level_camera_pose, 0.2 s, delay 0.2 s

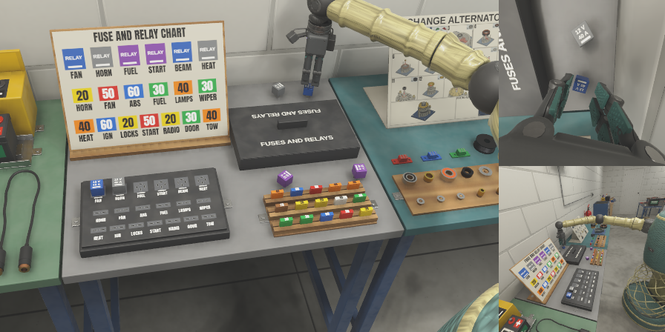R 231 871 1235, 0 100 -1, 17 0 99, 41. Base. Camera 1747, 4 71 70, 100 -6 0
R558718559500600499517500599041 B500500500

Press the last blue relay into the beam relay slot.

R558719559501600500517500599041
